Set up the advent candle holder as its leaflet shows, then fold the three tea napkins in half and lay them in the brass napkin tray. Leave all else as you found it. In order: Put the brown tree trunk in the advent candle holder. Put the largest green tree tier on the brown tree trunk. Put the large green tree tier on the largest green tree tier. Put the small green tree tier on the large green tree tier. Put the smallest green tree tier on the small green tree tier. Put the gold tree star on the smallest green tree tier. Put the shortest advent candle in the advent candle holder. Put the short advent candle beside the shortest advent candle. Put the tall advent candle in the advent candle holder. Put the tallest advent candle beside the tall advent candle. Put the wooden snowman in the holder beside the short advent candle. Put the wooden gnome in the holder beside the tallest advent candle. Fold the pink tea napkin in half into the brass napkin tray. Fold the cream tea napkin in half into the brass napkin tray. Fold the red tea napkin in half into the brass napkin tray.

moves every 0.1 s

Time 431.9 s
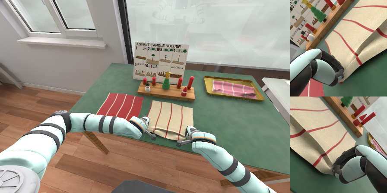C546 R554644312500600500526500597002t514537599i518549603m504555603e598615235 L499644327500600500474500403000t514461599i517452602m504447603e418590306 E515538

Rt500499502i500499501m500498501 Lt499505503i500499501
Rt500505499i499494499m500496500 Lt500502502i500500501m500501501
Rt500504499m500496500 L500499499t500502502
Rt501512494i499489496m500493498 Lt501493498i500506499m500504500
Rt502512495 Lt501490496i500508498m500506499
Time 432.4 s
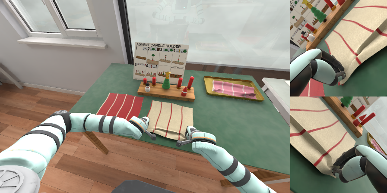C546 R554644312500600500526500597001t513536601i517548604m503552604e598615235 L499644327500600500474500403001t514464602i517452603m504448604e418590306 E515538

Rt502515493i500488495m500493498 Lt502485493i500511496m500508498
Lt502486493i499511495m500507498
Rt502516493i500487495m500493498 Lt502486493i499512495
Lm500503499
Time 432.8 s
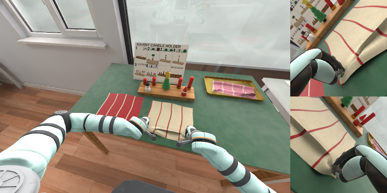C546 R554644312499600500526500597000t514537601i518548604m503550604e598615235 L499644327500600500474500403000t513458600i517454604m503456603e418590306 E515538

Rt502516492 Lm500503499
Rt502517492i498486495m501493498 Lt503487494i499513495m501504499
Ri498486494
Rm501493497 Li499513494
Rt502518491i499485494m500493497 Lt503486493i498514494m500505498
hold
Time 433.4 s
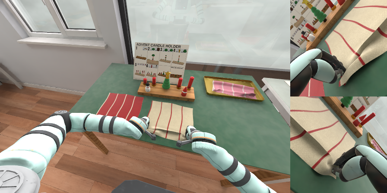C546 R554644312499600500525500597000t513537602i516548604m504549604e598615235 L499644327500600500474500403000t513457600i519456604m504456603e418590306 E515538

hold
R501501499m501493497 Lt504485492i501515493
Lt501507504i503501501m500499502
Rt504519491 Lt501505504i501503501m500502502
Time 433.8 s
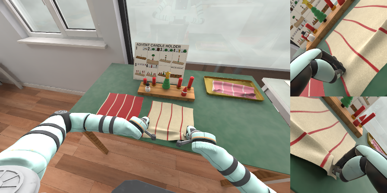C546 R554644312499600500525500597000t512537602i514548604m504548604e598615235 L499644327500600500474500403000t512458601i520457604m503456604e418590306 E515538

Rm500493497 Lt500504503i498502501
Lt501499501i499504499m500504500
Lt501497501i500505499m500505500
Ri503484493 Lt502494498i499506498m500503499
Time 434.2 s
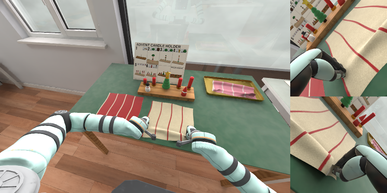C546 R554644312499600500525500597000t512537602i514548604m504548604e598615235 L499644327500600500474500403000t512463605i518457606m503459606e418590306 E515538

Lt503483493i498513495m501506497
Lt504472486i496521490m501510494
Li496521489m501511494
Li496518490
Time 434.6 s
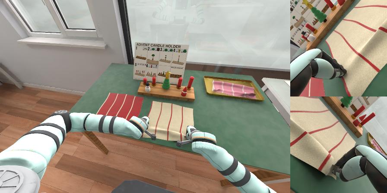C546 R554644312499600500525500597000t512537602i514548604m504548604e598615235 L499644327500600500474500403000t512459604i519460605m504459605e418590306 E515538

hold
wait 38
R500499499 L500497499501499500500t504477488i497515492m500509495
R501497499 L500494498t503487494i498510495m500505497
R501497500 L501492498t501504500i500497500m500495500
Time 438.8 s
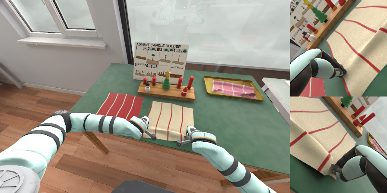C546 R554644312499600500526500597000t512537602i514548605m504548604e598615235 L499643327500600500475500403000t512458604i518461605m505459605e418590306 E515538

Rm500493497 L501492498t501507501i500496501m499497500
L503492496t502512501i500491501m499492500
L505493495t501508501i500497500m499498500
L505496494t500513501i501493500m499493500
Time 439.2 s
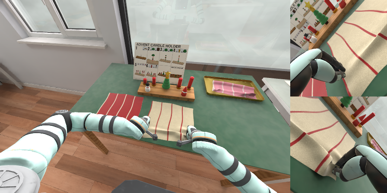C546 R554644312499600500526500597000t512537602i514548605m503547604e598615235 L500640325500600501475501403000t512466604i518453606m503453605e419590306 E515538

L505498495t500505500i501498500m500498500
L504498495t500508500i500492500m500493500e505500502
L504498496t501503500i499497500m500498500e505500502
L503499496t501507500i499493500m500493500e504501501
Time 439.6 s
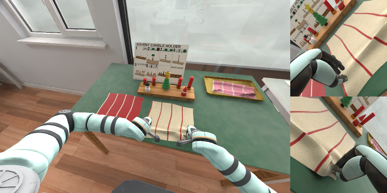C546 R554644312499600500526500597000t512537602i514548605m503547604e598615235 L502640324500600501475501403013t512473604i518448605m503448605e421590307 E515538

L501500497t501502500i499498500m500498500
L500500498t500507500i500493500m500492500
L500500499t500502500i500498500m500498500
L500501499t500508500i500493500m500493500
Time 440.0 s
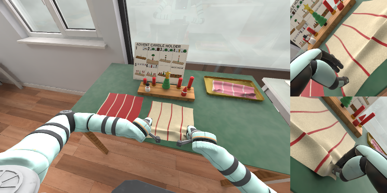C546 R554644312499600500526500597000t512537602i514548605m503547604e598615235 L502640323500600501475501403023t513478604i518442605m503442605e422591307 E515538

L500501499t500502500i500498500m500498500
L500501499t500507500i500493500m500493500
L500501499t500511500i500490500m500490500
L500501499t500511500i500489500m500489500
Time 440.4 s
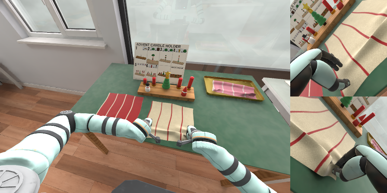C546 R554644312499600500526500597000t512537602i514548605m503547604e598615235 L502641323500600501475501403037t512485604i518436606m503436605e422591306 E515538

L500502499
L500502499
L500502499
L500502499
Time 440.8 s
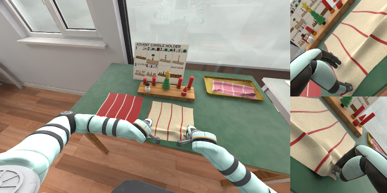C546 R554644312499600500526500597000t512537602i514548605m503547604e598615235 L502643323500600500475500403051t512492604i518428605m503428605e422592306 E515538

L500501499
L499501500
L499501500
L500500499
